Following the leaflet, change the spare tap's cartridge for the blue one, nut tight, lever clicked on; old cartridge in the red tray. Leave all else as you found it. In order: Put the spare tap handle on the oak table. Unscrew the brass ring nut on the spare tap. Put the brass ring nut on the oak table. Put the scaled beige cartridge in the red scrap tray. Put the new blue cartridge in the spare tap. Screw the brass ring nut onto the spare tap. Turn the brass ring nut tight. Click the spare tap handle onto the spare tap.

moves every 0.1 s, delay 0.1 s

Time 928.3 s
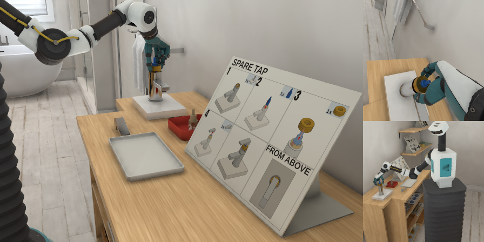C520 R475570592500600499543501590053t515513625i523581625m506581625r490540565l478539558e400542532

R499497500501458501500
R499498500501464500500t500505500i500495500m500495500
R498497500501471500500l501500500
R497497500500478500500t500505500i500495500m500495500
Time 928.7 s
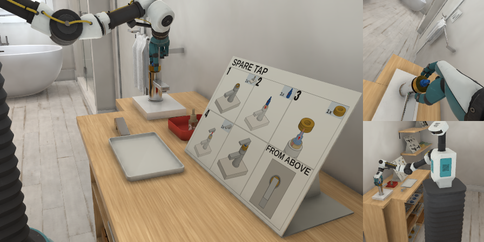C520 R476570593500600500480500598048t515515625i523578625m506579625r490540566l478539560e409529539

R497497499500482500500t500500499i500499500m500499500
R497497500500489500500t500509499i500496500m500496499l500500499
Rt501521495i499490498m500491497r500500498l500500497
Rt502531492i499485497m500486496r500500497
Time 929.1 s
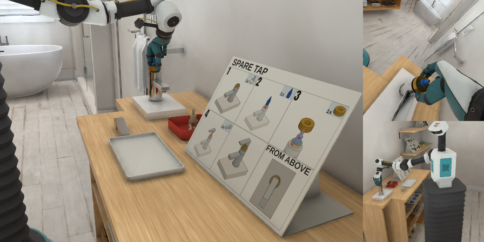C520 R475570592499600500460499592043t515517624i523575626m506575625r490540565l479539559e413515548

Rt502527493i499487497m500489497l501500497
Rm500488497r500500497l501501498
Rt501523495i499488498m500490498r500500497l501501498
Rt501519496i499490498m500492498l500500498
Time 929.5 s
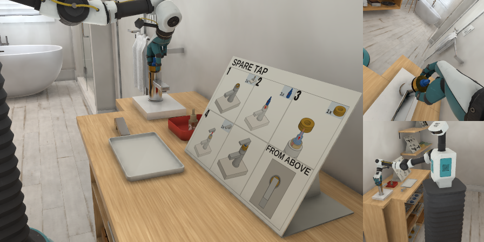C520 R476570592500600500460500592040t516519624i524574625m506574625r491540562l479540555e413515548

R497497499500507500500t500517497i499492499m500493498r500500497l500500498
R497497499500514500500t500514498i499493499m500495499l500500498
R497498499500517499500t500512498i499494499r499501498l500501498
R498498499500523499500t502511498i499495499m500496499r499501498
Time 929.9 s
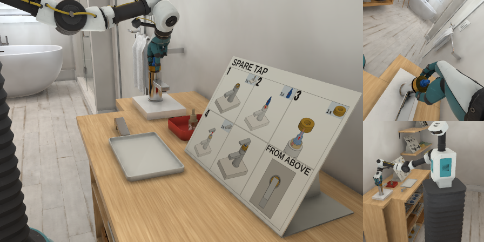C520 R475570592500600500468500595041t514518624i524574625m506574625r491540559l479540553e412521544

R498498500500531500500l500501499
R498498500500538500500t503510499r500501499
R498498500500542500500t503513498i499494499m500495498r500502499l500501499
R498498500500547500500t503515498m500494498
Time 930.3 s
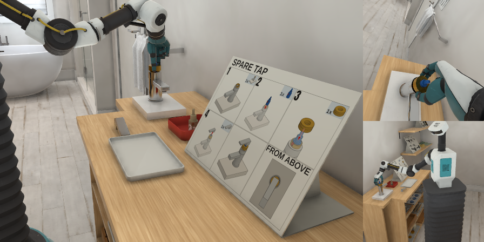C520 R475570592500600499508501600042t514518624i524574625m506574625r490541557l479541552e406535534

R497498500500551500500i499493499
R497498501500556500500r500501499
R498498501500560500500
R498498501500562500500
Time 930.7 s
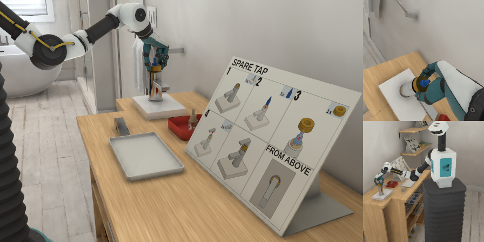C520 R475570592499600500577500564041t514518624i524575625m507574625r490543556l478542551e396546533

R498498501499564499500
R498498501498565500500t504513498i499493499
R499498502498564500500t503511498i499494499m500495499
R499498502499555500500t501505500i500498500m500498500
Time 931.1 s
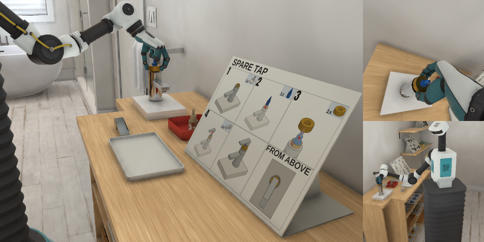C520 R475570592499600501598501481041t515518625i524575625m507574625r490543556l478542551e388547550

R499497501499541499500t500499500i500501500m500501500
R498498500499514500500t500497500i500503500m500503500
R498498500499488500500t501496500i500505500m500504500
R498499499499463500500t501495500i500505500m500505500r500499504l500499503
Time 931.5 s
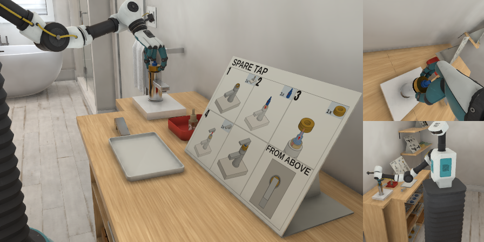C520 R475570593500600501582500443046t514516625i524577625m506577625r490543556l478542551e390538562

R498498499499446500500t501497500m500503500r500499503
R498498498500437500500r500498506l501498506
R499497499500436500500r500499504l500499503
R499498500500436500500l500500503
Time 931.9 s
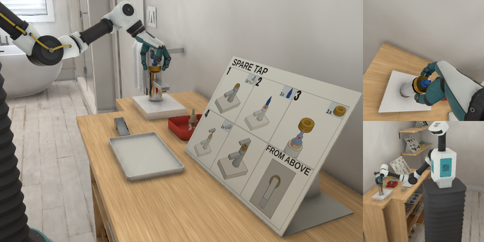C520 R475570592500600500599500514054t515512625i524581625m506581625r490541561l479540556e388548548

R499498501500438500500r500500502l500500502
R498498501501439500500r500500502
R499497501501443500500t500501500r500500502
R499497500501447501500r500500502l500500501
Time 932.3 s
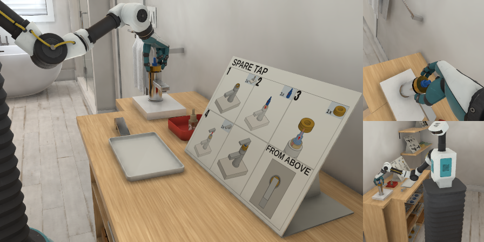C520 R475570592500600499555501583054t515512625i524581625m506581625r490541564l478540558e397546533

R499497500501453501500
R499497499501458501500
R498497499501461501500t500505500i500495500m500495500r500500501l501499501
R498497500501469500500
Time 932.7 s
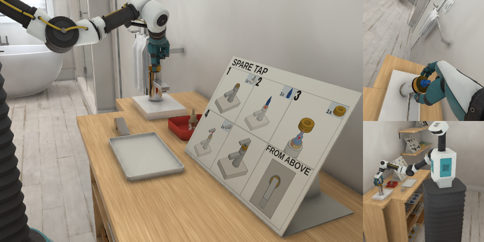C520 R475570592500600499495501600053t515513625i524581625m506581625r490541565l478540559e407534536

R498497501501476500500t500505500i500495500m500495500
R498497500500481500500t500500499i500496500m500496500
R497496499500491500500t500509498i499496499m500496499r500500499l500500499
R497497499499505499500t501522495i499491498m500492497r500500497l500500497
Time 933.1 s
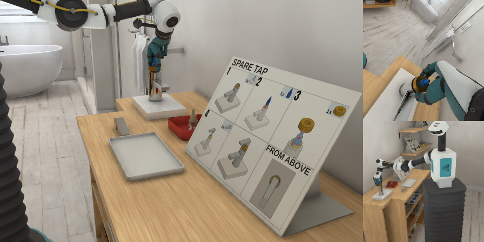C520 R476570593500600500463499593044t515516624i524575625m506575625r490540566l479539560e412519546

R497498499499515500500t502531492i499487497m499488496
R497498499500520500500t503528494i499488498m499489497r500500497l501500497
R497498499500528500500i498487498m500488497r500500497
R497498500500535500500t505524495i498488498m500489497l501501498
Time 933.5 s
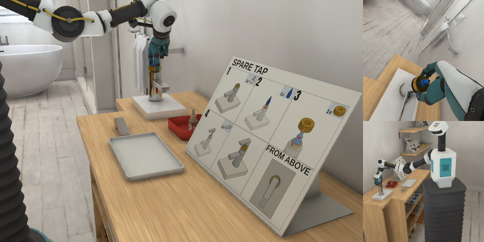C520 R476570592500600500483500599040t513519624i524575625m506574625r490540562l479539556e410526541

R497498501500539500500t505518497i499490499m500492498r500500497l500500498
R497498501500545500500t505514498i499492499m500493499l500500498
R497499501500550499500t504512498i499493499m500495499r500500497l500500498
R497499501500555499500t504511498i499494499l500501498
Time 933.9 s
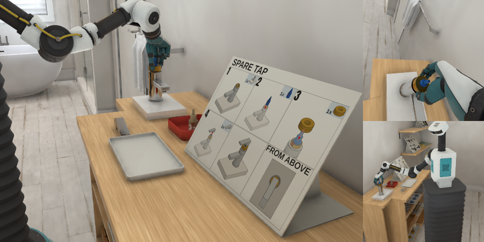C520 R476570592499600499540501592041t514519624i524575626m506574625r491540559l479539554e403540532

R497499501500558500500t504509499i499495499m501496499r499501498
R498499502500562500500l500501499
R498499502499563500500t504510499i499494499l500501499
R498499502499565500500t504513498i499493499m500495499r500501499
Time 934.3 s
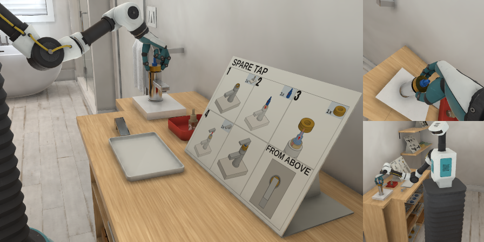C520 R475570592499600501590501544042t514518624i524575625m506574625r490541557l479541552e392549539

R498499502499565500500t504514498m500494499l500501499
R498498502499560499500t502508499i500496499m500497499
R499498502498548499500t500501500i500499500m501500500r500499500l500500501
R499498502498526500500t500498500i500502500m500502500r500499501l500499501
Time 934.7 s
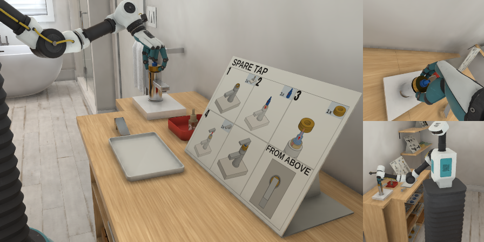C520 R475570592500600501588500452042t514518624i524575625m506575625r490542556l478542551e388543557

R499498501499498500500t501496500i500504500m500504500
R498499500500472500500t501495500i500506500m500505500r500500502l500500501
R498498498500452500500i500504500m500505500r500500504l501498503
R498497498500440500500t501498500m500502500r500499504l501497503
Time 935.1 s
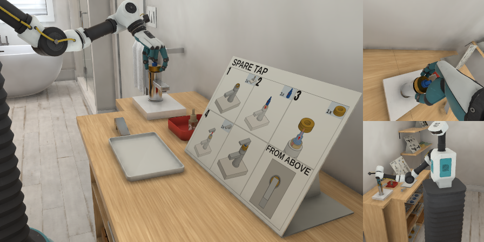C520 R475570593500600500589500454050t514514625i524579625m506579625r490541558l478541552e388542559

R499497499500436500500t501500500r500500506l501499505
R499498500500435500500r500500504
R499498501500437500500r500501503
R499498501501439500500r500500502l500500502
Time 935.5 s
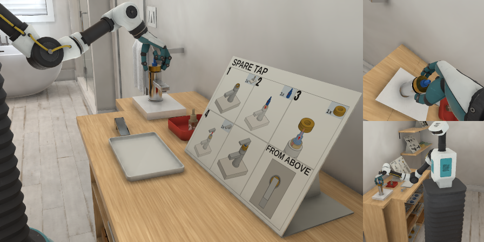C520 R475570592499600499593501537054t515512625i524581625m506581625r490540564l479539557e391549541

R499497501501443500500
R499497500501446500500
R498497500501451501500
R499497499501456501500
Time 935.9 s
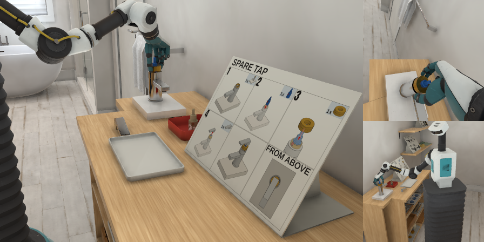C520 R475570592501600499537501593053t515512625i524581625m506581625r490540566l479539559e401541532

R499497499501459501500t500502500i500498500m500497500
R499497500501466500500t500512500i500488500m500488500
R498497501501474500500i500488500m500488500
R497498500500480500500t500502500i500499500m500499500
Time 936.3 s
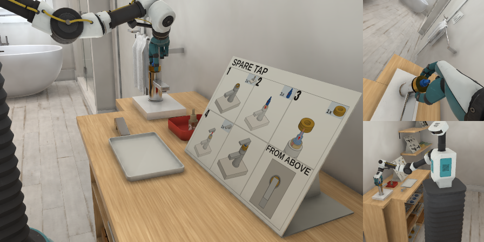C520 R476570592500600500478500597043t515517625i524575626m506574626r490540566l479539559e409527540

R497498499500483500500t501515497i499496499m500497498r500500498l500500499
R497498499500490500500t502528492i498490497m500490495r500500497l501500497
Rt502533489i498484496m500486494
Rt502532490r500500497l501501497
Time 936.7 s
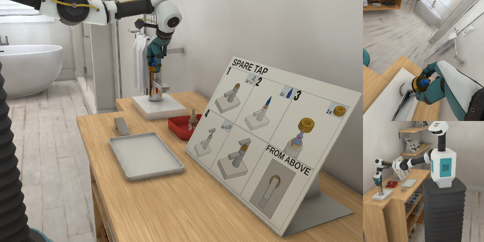C520 R476570592500600500459499591040t516519624i524575625m506574625r490540564l479539557e413515548

Rt502534489i498481496m499483495r500500497
Rr500500497l500500498
R497497500500505500500r500500497l500500498
R498497500500512500500
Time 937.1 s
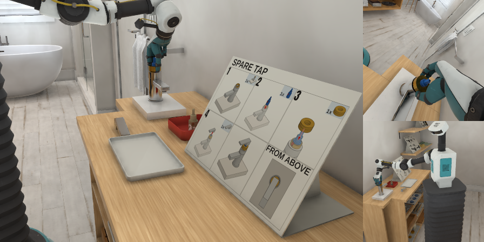C520 R476570592500600500459500591040t516519624i524574625m505573625r490540561l479540555e413515548

R498497499500517499500t502534489i498483496m501485495r500501497l500501498
R498497499500524499500
R498497500500531500500t502533490l500501498
R497497500500536500500t503532490i498484496r499501499
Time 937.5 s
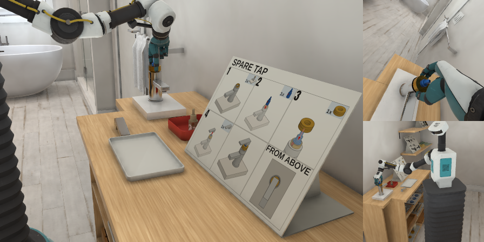C520 R475570592500600500486500599040t514519624i524574625m506573625r491541557l479541552e409527540

R497497500500541500500
R498497500500545500500t504531491m499486496r499501499l500501499
R498497500500543500500t505531491i498485496r500501499
R498497501500537499500i498485497r500502499
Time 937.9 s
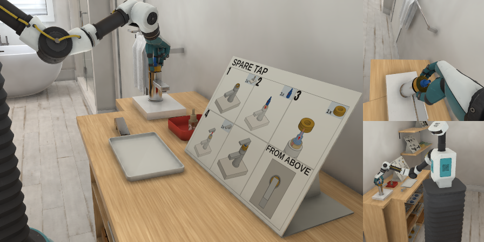C520 R475570592499600500542500591040t513519624i524574625m506574625r490542556l478542551e402541531

R498497501500533499500t506530492
R498497501500530500500
R499497501500530500500
R498497501499530500500
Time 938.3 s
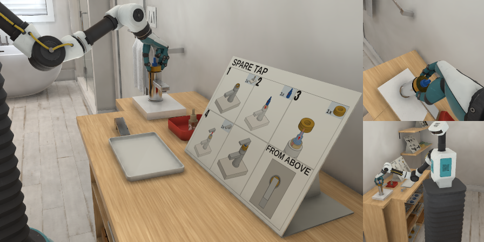C520 R475570592500600501578500563040t514519624i524574625m505574625r490543556l478542550e395547533

R498497501499530500500
R498497501499530500500t505529492i498486497m500487496
R498497501499530500500
R498497501499530500500
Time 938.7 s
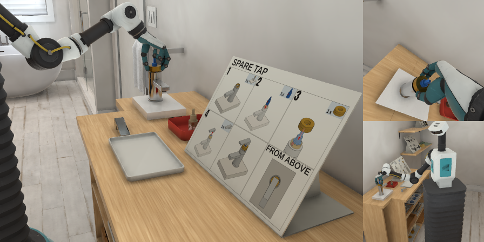C520 R475570592500600501595500530040t514519624i524574626m505573626r490543556l478542550e390549542

R499497501499530500500
R499497501499530500500
R498497501499530500500
R499497501500530500500
